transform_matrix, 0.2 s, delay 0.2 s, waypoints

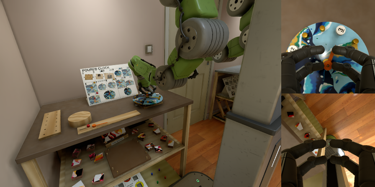R 438 -316 951, 0 0 -100, -57 -82 0, 5, tips 18 -11 131, 18 10 131, -18 11 131, -18 -11 130. L 468 65 903, 15 -44 -88, -95 -32 0, 12, tips 19 14 130, 18 -14 131, -18 -15 131, -18 15 131. Base. Camera -230 537 1211, 81 -47 -34, -51 -86 -5
right matrix: 0.823 -0.567 -0.001 0.438 -0.567 -0.823 -0.001 -0.316 0.000 0.002 -1.000 0.951; gripper: 0.005; thumb: 0.018 -0.011 0.131; index: 0.018 0.010 0.131; middle: -0.018 0.011 0.131; ring: -0.018 -0.011 0.130
left matrix: 0.283 -0.947 0.151 0.468 -0.837 -0.321 -0.444 0.065 0.469 0.000 -0.883 0.903; gripper: 0.012; thumb: 0.019 0.014 0.130; index: 0.018 -0.014 0.131; middle: -0.018 -0.015 0.131; ring: -0.018 0.015 0.131
base: 0.000 0.000 0.000

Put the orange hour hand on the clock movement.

right matrix: 0.823 -0.567 -0.001 0.438 -0.567 -0.823 -0.001 -0.315 0.000 0.002 -1.000 0.951; thumb: 0.018 -0.010 0.131; middle: -0.018 0.012 0.131; ring: -0.018 -0.010 0.130
left matrix: 0.283 -0.947 0.152 0.468 -0.837 -0.321 -0.444 0.065 0.469 -0.002 -0.883 0.895; gripper: 0.024; thumb: 0.019 0.020 0.130; index: 0.018 -0.020 0.131; middle: -0.018 -0.017 0.130; ring: -0.018 0.018 0.130
base: 0.000 -0.001 0.000
